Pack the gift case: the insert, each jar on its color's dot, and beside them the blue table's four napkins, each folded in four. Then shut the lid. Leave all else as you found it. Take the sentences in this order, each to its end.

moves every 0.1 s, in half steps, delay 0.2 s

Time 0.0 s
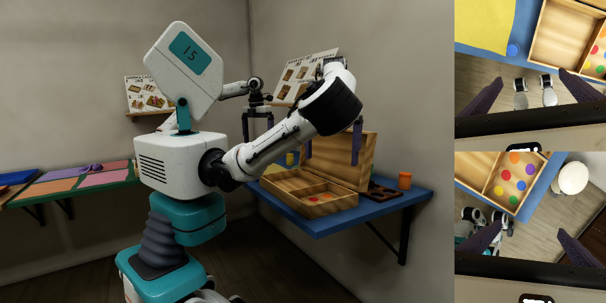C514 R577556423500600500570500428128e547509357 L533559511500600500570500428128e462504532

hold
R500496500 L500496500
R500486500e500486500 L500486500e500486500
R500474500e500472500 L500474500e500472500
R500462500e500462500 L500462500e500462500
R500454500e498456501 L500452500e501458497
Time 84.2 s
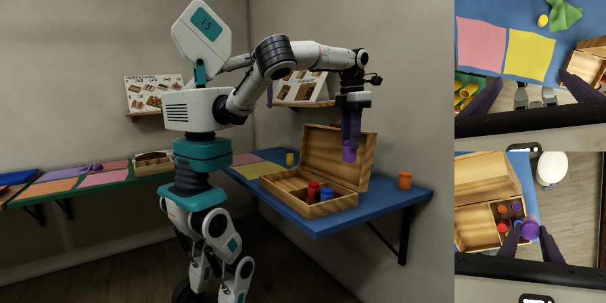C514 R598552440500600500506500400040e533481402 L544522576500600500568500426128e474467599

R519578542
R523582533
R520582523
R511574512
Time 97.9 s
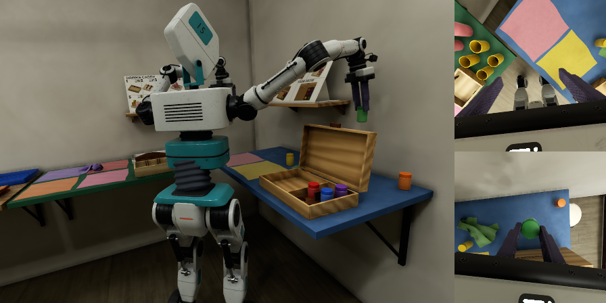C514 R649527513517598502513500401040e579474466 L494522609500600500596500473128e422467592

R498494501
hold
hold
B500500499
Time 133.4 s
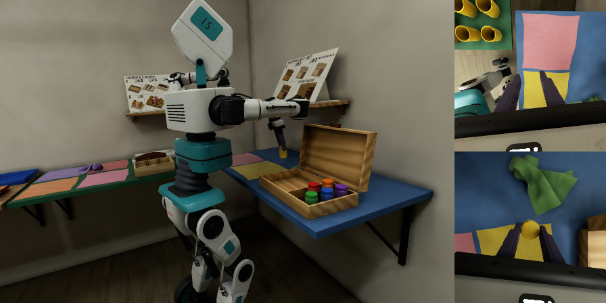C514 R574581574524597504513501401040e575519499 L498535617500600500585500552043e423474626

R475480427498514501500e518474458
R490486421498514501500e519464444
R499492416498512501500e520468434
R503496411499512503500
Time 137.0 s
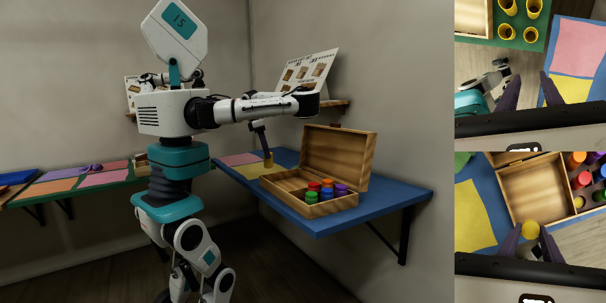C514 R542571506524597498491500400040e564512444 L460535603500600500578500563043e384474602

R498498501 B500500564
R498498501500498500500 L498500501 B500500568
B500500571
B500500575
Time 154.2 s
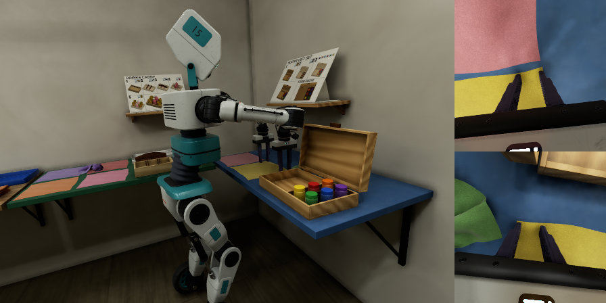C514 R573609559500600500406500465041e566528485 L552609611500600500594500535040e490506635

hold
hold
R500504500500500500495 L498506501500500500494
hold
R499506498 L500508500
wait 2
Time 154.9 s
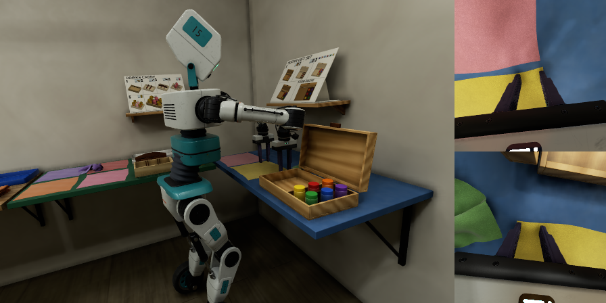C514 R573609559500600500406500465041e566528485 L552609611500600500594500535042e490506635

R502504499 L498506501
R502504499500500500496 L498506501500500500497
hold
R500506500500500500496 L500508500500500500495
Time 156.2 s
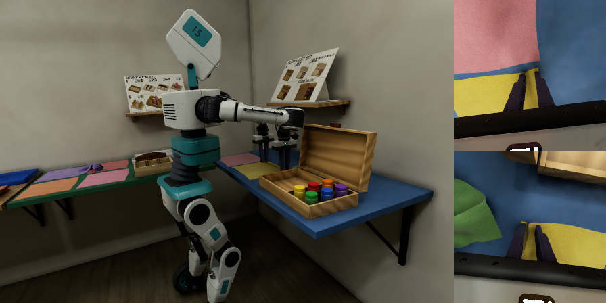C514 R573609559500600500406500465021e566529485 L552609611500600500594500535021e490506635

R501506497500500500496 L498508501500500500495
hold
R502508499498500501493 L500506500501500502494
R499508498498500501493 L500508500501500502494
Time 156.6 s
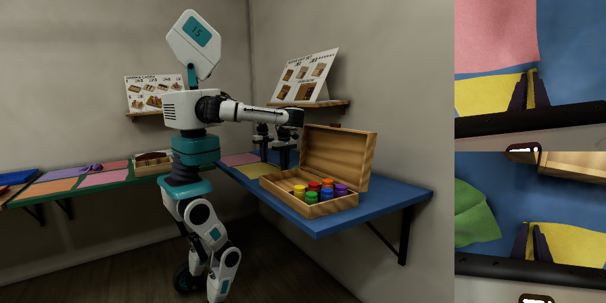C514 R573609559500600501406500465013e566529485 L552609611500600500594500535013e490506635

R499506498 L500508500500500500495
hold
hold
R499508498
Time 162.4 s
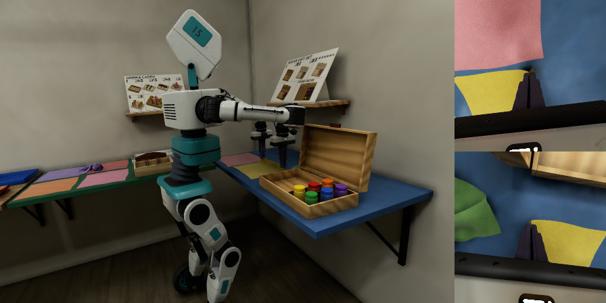C514 R570602557500600500406501465002e566526482 L549602610500600500594500535002e488501637

R462478485 L460480486
R457484485 L457484485
R454488484 L454488484
R453492483 L453492483e483474507
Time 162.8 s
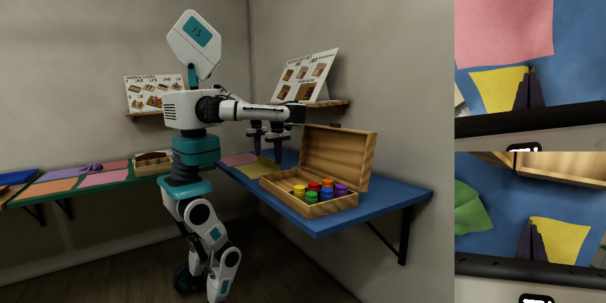C514 R563596554500600500406501465002e566523479 L542596607501600500594499535002e484494640

R453496483 L453496483
R453504483 L453502483
R453508483 L454508484
R456512483 L456514483
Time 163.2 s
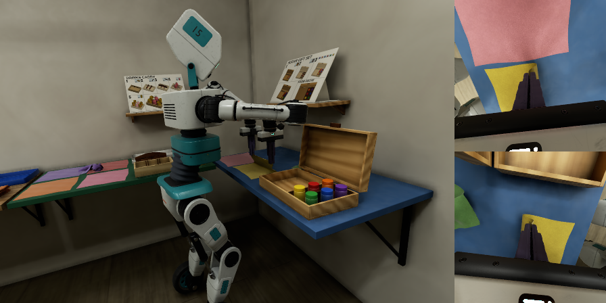C514 R552594551501600501406501465002e565523476 L532594603500600500594499535002e480489642

R460518486 L459516484
R463522487 L463520487
R465526487 L468526488
R474528490 L472530491e505518504
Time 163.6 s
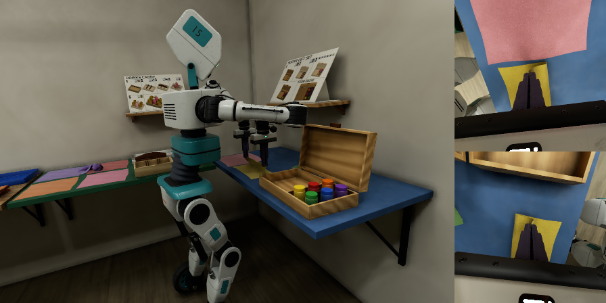C514 R543596547501600500406501465002e565525475 L522597600500600500594500535002e478487643

R477532492 L477532492e503530510
R484532495 L484532493e503526510
R489528497 L491528496e506522503
R496522497 L495522498e505520504
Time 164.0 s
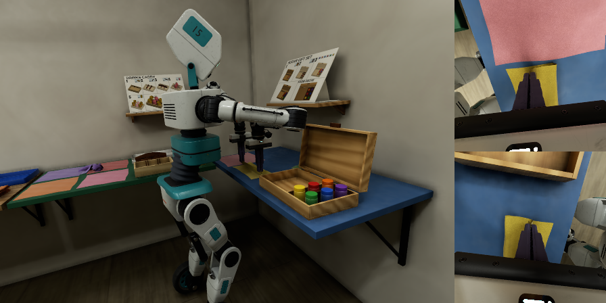C514 R537603545500600500406500465002e564529475 L516603597500600500594500535002e478491645

R499518498 L497516499e501520506
R500510500 L500510500
L500504500
hold
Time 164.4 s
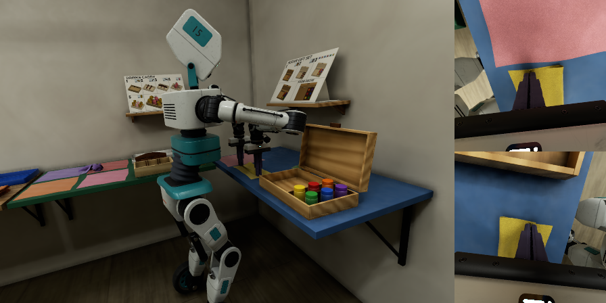C514 R535608544500600500406500465002e564531475 L514608597500600500594500535002e479495646

hold
R500496500500500500522 L500498500500500500522
R500494500 L500494500
R500494500
L500498500
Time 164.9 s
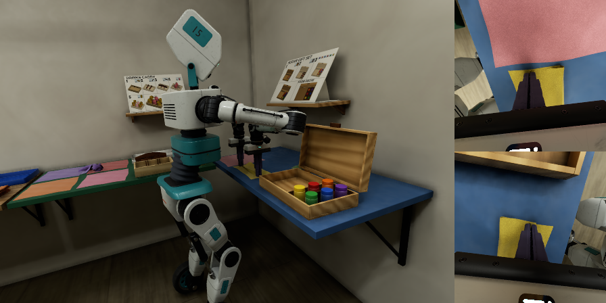C514 R535608544500600500406500465002e564531475 L514608597500600500594500535002e479496646

R495500498 L495498498
R489500497 L489498497
R485498494 L485498494
R483498494e502494503 L484498493
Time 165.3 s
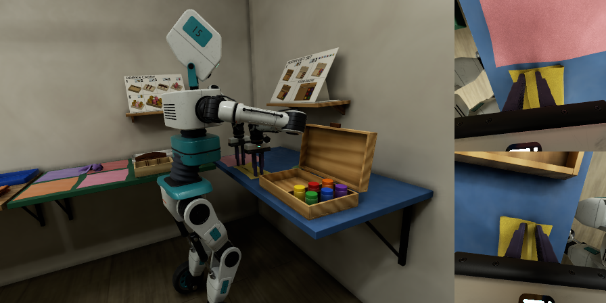C514 R535607544500600500406500465024e564531475 L514607597500600500594500535024e479495646

R482500492 L482500492
R479500491 L480500493
R479498491 L478498494
R478494494 L478496494
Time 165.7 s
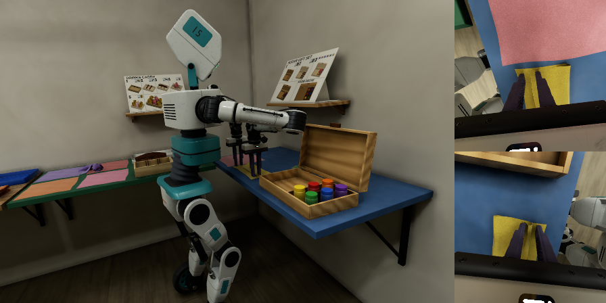C514 R531607543500600500406500465024e564531476 L510607595500600500594500535024e478494646

R481490495 L480490493
R483482494 L483480494
R491466496 L491464496
R497452499 L499452498
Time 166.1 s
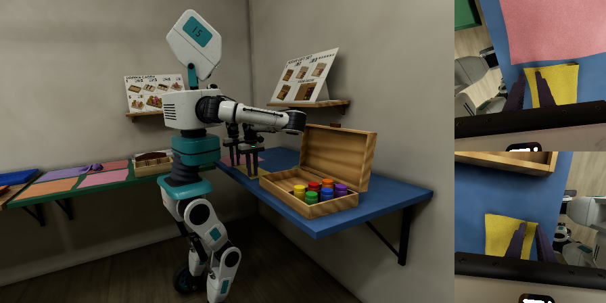C514 R527606541500600500406500465024e564531476 L506606594500600500594500535024e477493647

R505450502 L505450502
R508456502 L508456502e484472500
R506474503 L506476503
L503492501
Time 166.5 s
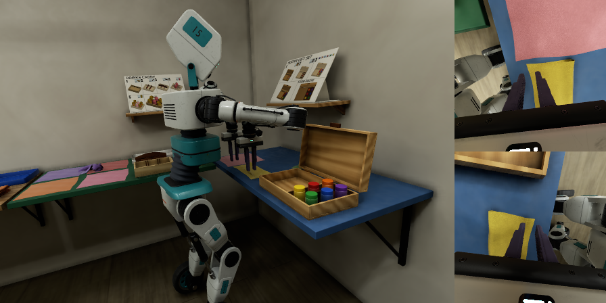C514 R526596541500600501406501465024e565527476 L505596593500600500594499535024e474488648

hold
hold
R508502502 L509504504
R519504505500500500505 L520506507500502500505
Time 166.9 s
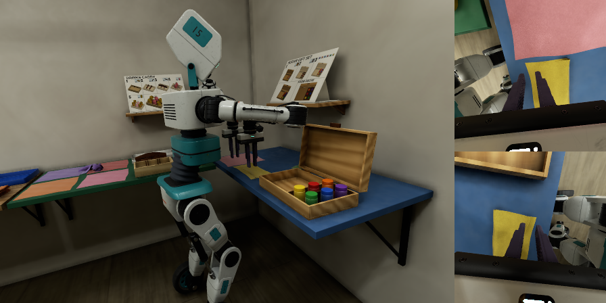C514 R527593541500600500406500465024e565525477 L506593594500600500594500535024e472485647

R531508510500502500500 L532508512
R542510513500502500510 L541508516500500500510
R551512517 L553510521500500500500
R556514519500502500514 L561514523500502500504
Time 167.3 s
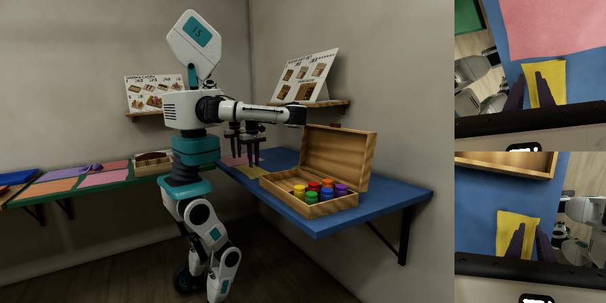C514 R530594542500600500406500465024e565525476 L510594595500600500594500534027e473487647

R554520518 L558520522
R546528516 L550526520
R528534509 L532532512
R512538505 L515538506e516518491
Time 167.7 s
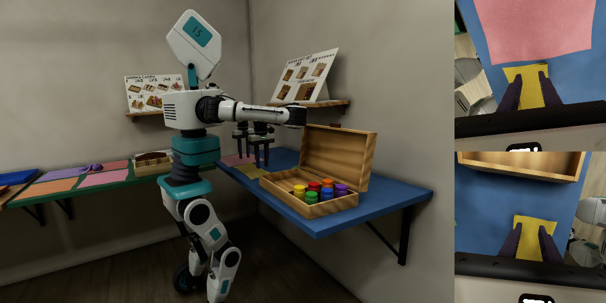C514 R542597546500600500406500467038e565526475 L522597600499600500594501534038e477492646

R503532501 L504534503
R500524500 L500526500
R500514500 L500514500
R500504500
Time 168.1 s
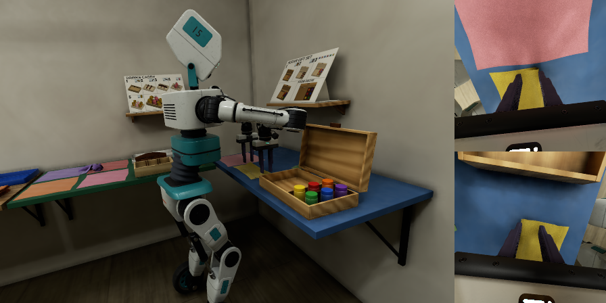C514 R546605548500600500406500467038e564529475 L526605602499600500594501534038e480497645

hold
hold
hold
L500502500
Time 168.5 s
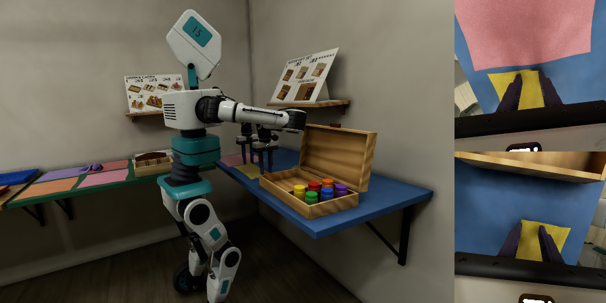C514 R546606548500600500406500467038e564530475 L526607602500600500594500534038e481498645

L500504500
hold
R502504499 L500504500
hold
R499502498 L500502500
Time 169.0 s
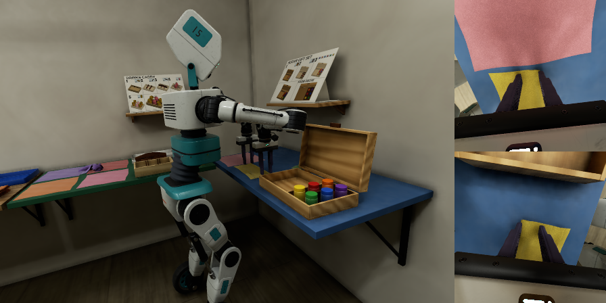C514 R546606548500600500406500466038e564530475 L526607602500600500594500534038e481498645

R500500500 L501504502
R500502500
R500504500 L502502499
R500504500 L502502499
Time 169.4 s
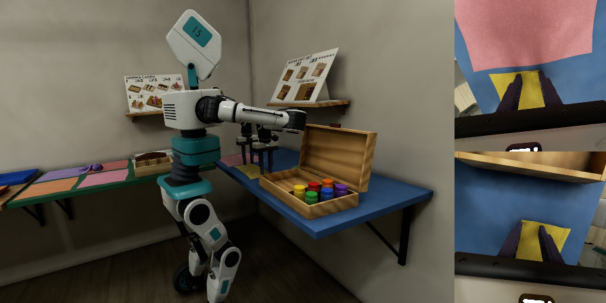C514 R546607548500600500406500467038e564530475 L526608602500600500594500534038e481498645

R500506500 L500506500
R500506500 L500506500
R500504500 L500506500
R500504500500500500496 L500506500500502500494
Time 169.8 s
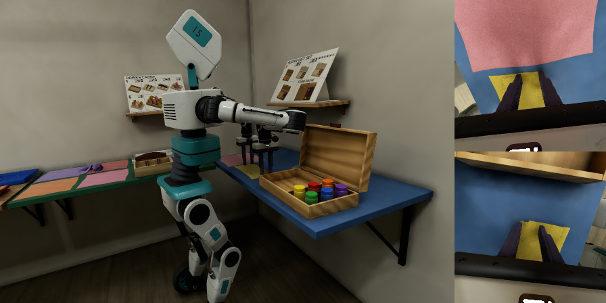C514 R546608547500600500406500467038e564530475 L527609602500600500594500534038e481499645

hold
hold
R500502500500500500504
R500506500
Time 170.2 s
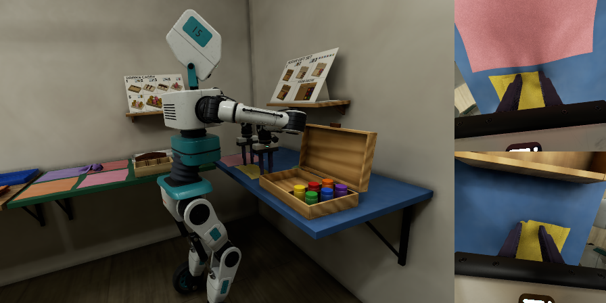C514 R546608547500600500406500467038e564531475 L527609602500600500594500533038e481499645

R500508500
R500508500498500501497 L498506501500500500497
R500506500
R500506500500500500495 L500506500500500500495
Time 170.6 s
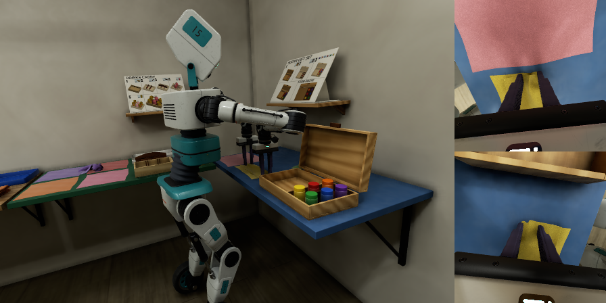C514 R546609548500600500406500467030e564531475 L527609602500600500594500533029e482499645

R500504500
R499504498501500502496 L500506500500500500496
hold
R499506498498500501495 L498506501500500500495
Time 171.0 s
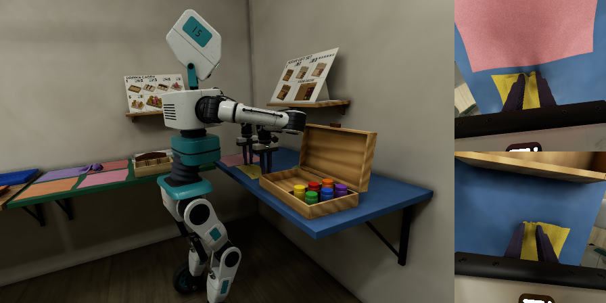C514 R546609548501600500406501467021e564531476 L527609601500600500594500533021e481499645

hold
R499506498500500500496 L498506501500500500496
hold
R497506499499500503493 L499506503500500500493
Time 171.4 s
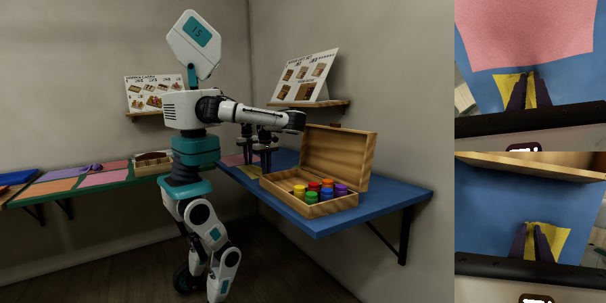C514 R546609548500600500406500467013e564531476 L527609601500600500594500533014e481499645

R497506499499500503493 L499506503500500500493
R499506498 L501506502500500500495
hold
hold
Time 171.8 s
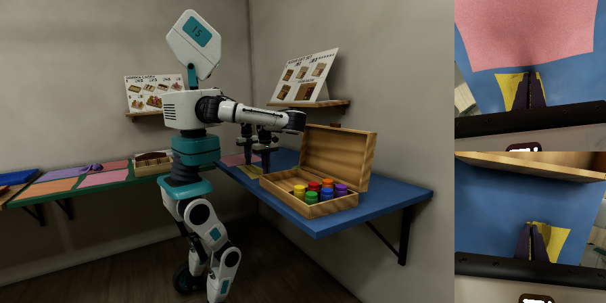C514 R546609548500600500406500467004e564531475 L526609601500600500594500533002e481499645

hold
hold
L501508502
hold
L499506503
hold
hold
R499504498
hold
R500506500
L501508502
hold
hold
L499506503
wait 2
L501508502
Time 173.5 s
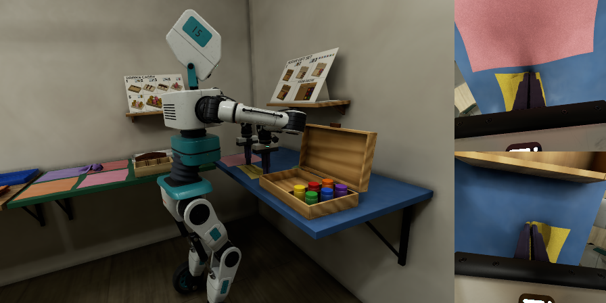C514 R546609548500600500406500467004e564531475 L526609601500600499594500533002e481499645

hold
hold
hold
L499506503
hold
hold
L501508502
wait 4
L499506503
hold
hold
L501508502
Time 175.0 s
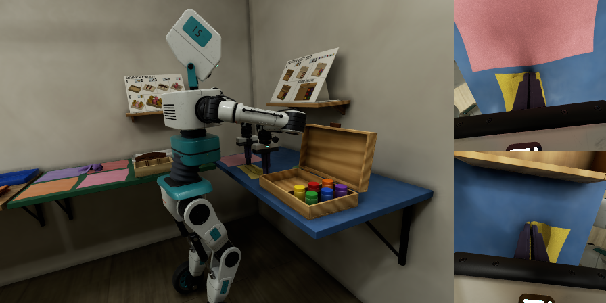C514 R546609548500600500406500467004e564531475 L526609601500600499594500533002e481499645

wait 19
R499500498 L498500501
R496492497 L496492500
R494482497500500500495 L493480499
R491470496 L491470496
R488462495 L488464495
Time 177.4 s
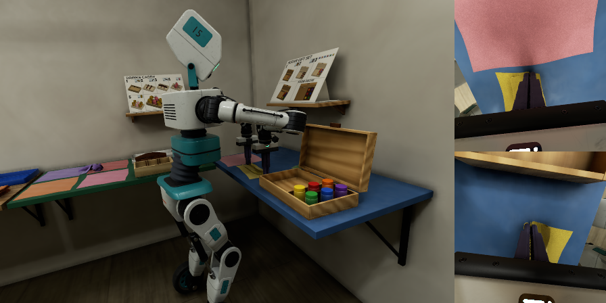C514 R545608547500600500406500467003e564531475 L526608601500600500594500533002e481499645

R486458496 L486458496
R484456495 L483454494
R483454494 L483454494
R480456493 L483456494
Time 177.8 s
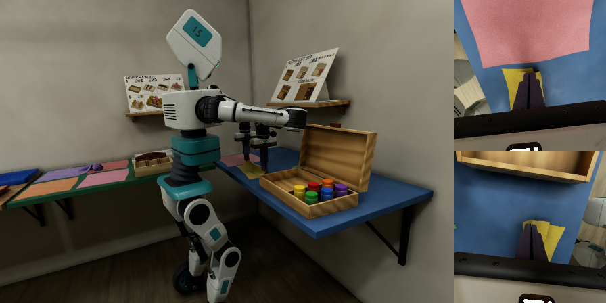C514 R543600547500600500406500467002e565528474 L524600601500600500594500533002e478494646

R480458493 L480458493
R480458493 L477458492
R480456493 L477456492e481468499
R480456493 L480456493
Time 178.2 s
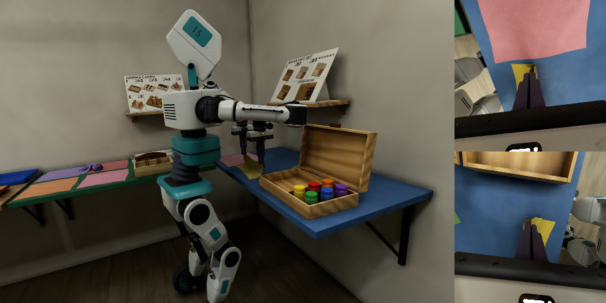C514 R539590545500600500406500467002e565524474 L520590599501600500594500533002e473488648

R480458493 L480458493
R481464495 L483464494
R485470494 L486470496
R488478495 L488478495
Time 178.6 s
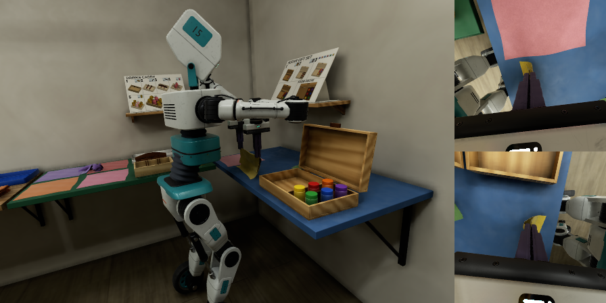C514 R534580543500600500406500467002e566519475 L515580597500600500594500533002e469481648

R492484498 L494484497
L497492499
hold
hold
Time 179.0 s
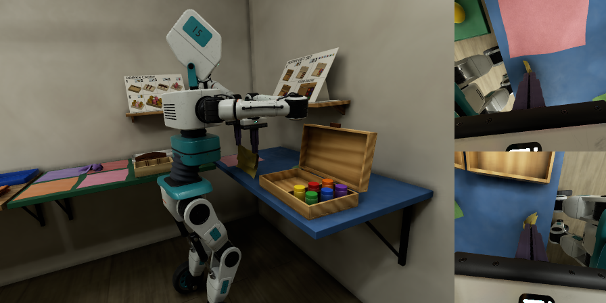C514 R532575543500600500406500467002e566517476 L513575597500600500594500533002e466479649

hold
hold
hold
R503506501 L503506501
